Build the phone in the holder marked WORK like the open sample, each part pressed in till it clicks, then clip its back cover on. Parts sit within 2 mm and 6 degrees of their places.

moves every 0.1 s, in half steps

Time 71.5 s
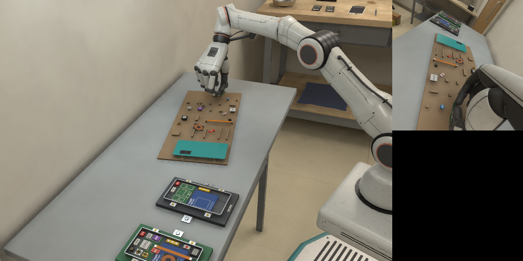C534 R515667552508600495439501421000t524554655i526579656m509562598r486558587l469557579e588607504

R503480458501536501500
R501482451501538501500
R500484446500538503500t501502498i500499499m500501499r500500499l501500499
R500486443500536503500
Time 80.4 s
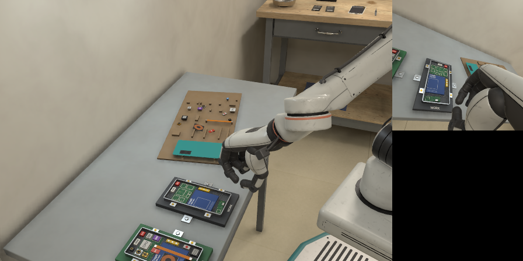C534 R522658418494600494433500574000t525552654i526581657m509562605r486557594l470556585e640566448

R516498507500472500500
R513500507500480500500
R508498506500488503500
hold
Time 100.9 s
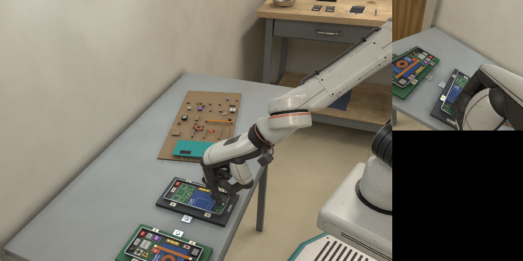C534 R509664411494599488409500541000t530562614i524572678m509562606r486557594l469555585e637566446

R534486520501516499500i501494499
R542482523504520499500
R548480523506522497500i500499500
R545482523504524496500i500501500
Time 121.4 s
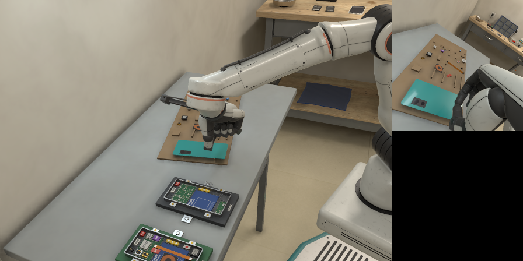C534 R505660462491600504539499592000t525557654i527576656m509562598r486558588l470557579e603572441

R486502387497506500500
R486504387499506499500
R484508388499508499500
R484514391497508500500
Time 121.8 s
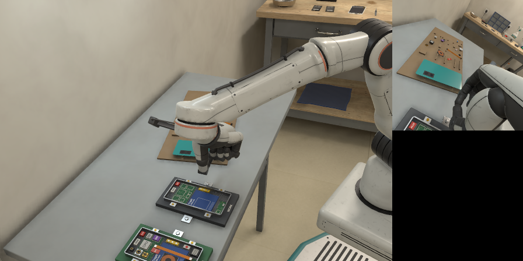C534 R502662437492600505544499590000t525557654i527576656m509562598r486558588l470557579e594576433

R487518400497506500500
R490522414497506500500
R491524435
R496522462497502500500
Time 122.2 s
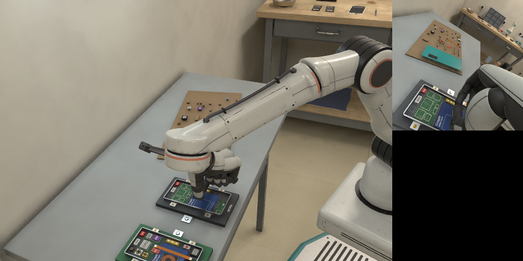C534 R499667420493600505548499588000t525557654i527576656m509562598r486558588l470557579e587582425

R499516484
R501510499
hold
R501498501499500501500
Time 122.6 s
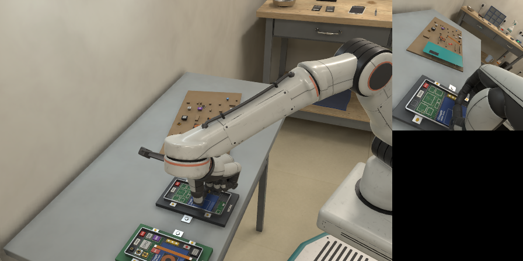C534 R499668419493600505548500588000t525557654i527576656m509562598r486558588l470557579e586583424

R501498501
hold
R501496501m500500501
R501488501t500498500i500502500m499500503r500500502l500499502
R504478513t500495500i499505500m499499505r500500503l500498504
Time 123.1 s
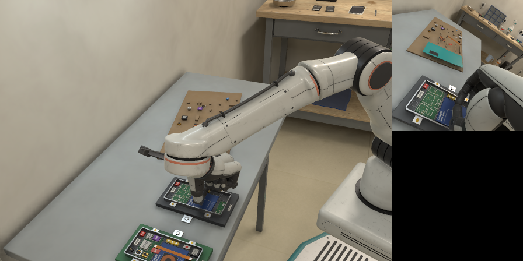C534 R499668419492600504548500588000t525557654i527576656m509562599r486558588l470557579e586583424

R507474535500502500500t500495500i499506500m500499505r500498504
R511474562m500500503r500500503l500500503
R516476583500502500500m500501503r500500503
R520480602501502501500
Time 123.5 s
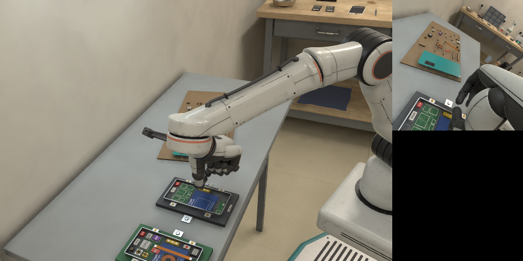C534 R501662431492600504549500587000t525552654i526582657m509562604r486557593l469555584e591579430

R520484607501504501500
R520488610
R521492612
R523496610503502500500
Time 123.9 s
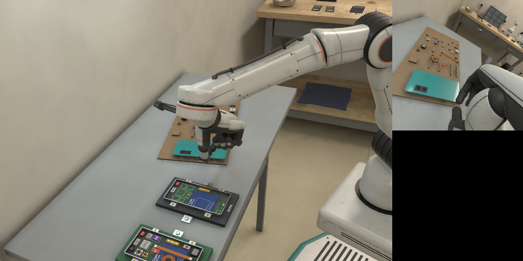C534 R505660455491600504550501586000t525552654i526583657m509562605r486557594l469555584e598574439

R521498609503504500500
R520500610503504500500
R521502612
R521504612503502500500
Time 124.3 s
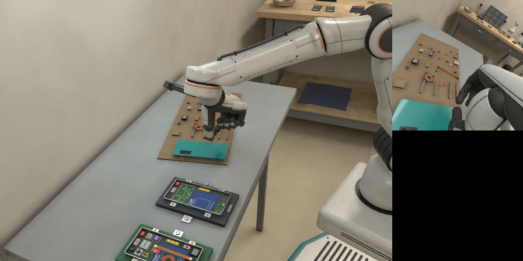C534 R510660479491600504552501585000t525552654i526583657m509562606r486557594l469555584e602572445

R520508610503504500500
R520514607
R518518600503502503500
R517522585503502503500
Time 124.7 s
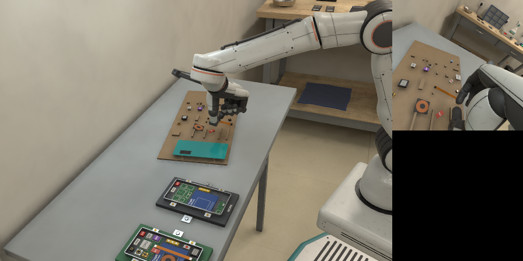C534 R513663502491600504554501584000t525552654i526583657m509562606r486557594l469555584e603572451

R514522562
R509522537503502500500
R504518516
R501512501
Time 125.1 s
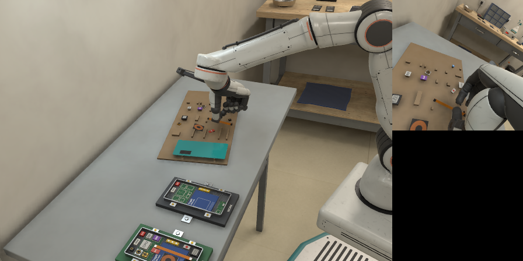C534 R515668511491599505555501584000t525552654i526583657m509562606r486557594l469555584e602572453

hold
hold
hold
R494506511
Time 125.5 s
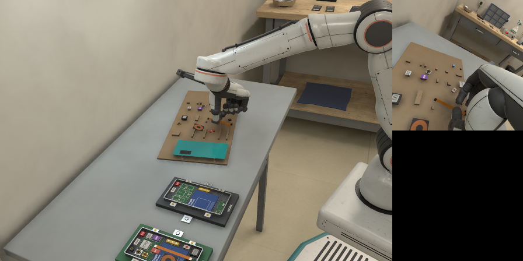C534 R515669511491599506555500584000t525552654i526583657m509562606r486557594l469555584e602572453

R487516518500502497500
R492520514
R499518504
R503510500
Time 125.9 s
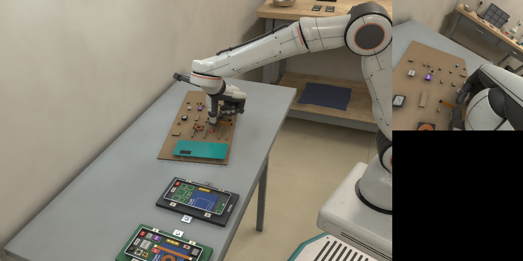C534 R513673514493600506555499583000t525552654i526583657m509562606r486557594l469555584e598574455

R503506500
hold
hold
hold
Rt500505500i501495500
